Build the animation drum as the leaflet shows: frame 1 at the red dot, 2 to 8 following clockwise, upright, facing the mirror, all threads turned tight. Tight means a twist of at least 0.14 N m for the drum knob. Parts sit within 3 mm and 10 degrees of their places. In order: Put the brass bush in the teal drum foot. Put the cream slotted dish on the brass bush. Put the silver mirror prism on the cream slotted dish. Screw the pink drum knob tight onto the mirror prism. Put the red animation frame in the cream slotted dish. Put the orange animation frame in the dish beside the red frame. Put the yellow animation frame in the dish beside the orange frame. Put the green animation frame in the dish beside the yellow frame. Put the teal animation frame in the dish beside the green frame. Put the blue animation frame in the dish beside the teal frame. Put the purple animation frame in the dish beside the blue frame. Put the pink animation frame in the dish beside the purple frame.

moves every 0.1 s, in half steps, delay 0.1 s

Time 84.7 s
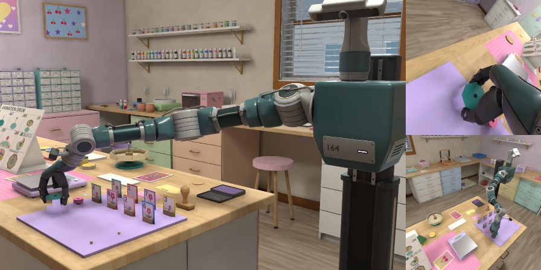C510 R386608562500600500408500540051t515512624i524578625m506578625r490541562l479540556e490551577

R504406502
R506386505m500492498r500501497l500501498
R522384528500502500500
R539402560500506500500
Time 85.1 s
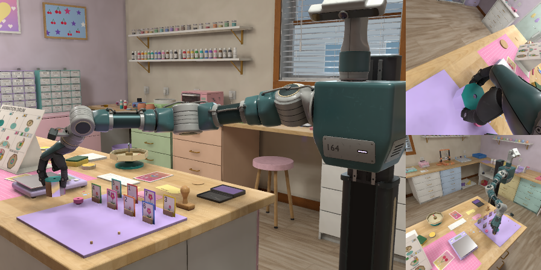C510 R386591563500600500408500540051t515511624i524577625m506577625r490541559l479540553e490546579

R557440592500510500500r499501498l500501498
R569474609500512500500
R574492616500514500500
R576494617498512499500e570424581
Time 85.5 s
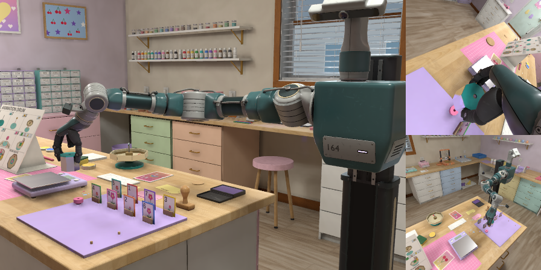C510 R396578579499600500411499546051t515511624i524577625m506577625r490542557l478541551e498536596

R576496617499512497500e572428564
R573496618499514497500
R573496618501514498500
R573496618500512500500
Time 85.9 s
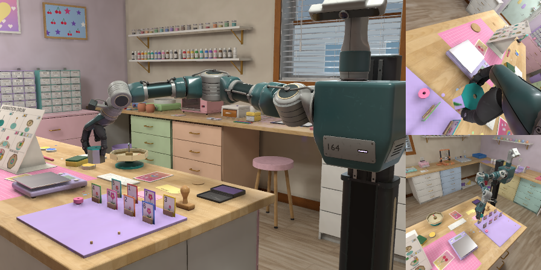C510 R411578604500600500416500554051t515511624i524577625m506577625r490542556l478542551e514520611

R573496618500512500500
R574496616500514500500
R570496610500512500500
R563496602500512500500
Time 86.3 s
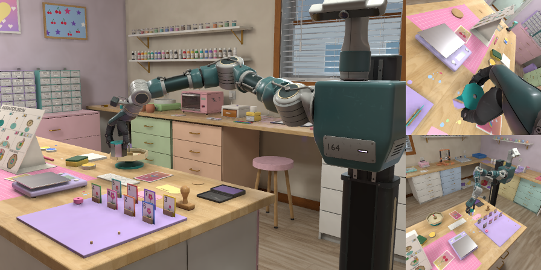C510 R426577628500600500421500562051t515511624i524577625m506577625r490542556l478542551e528510618

R549496580501508498500
R537498554501506498500
R519498526
R507498508
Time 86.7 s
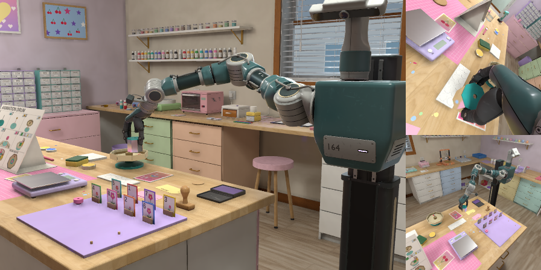C510 R436577646500600500425500566051t515511624i524577625m506577625r490542556l478542551e537508621

hold
hold
hold
hold
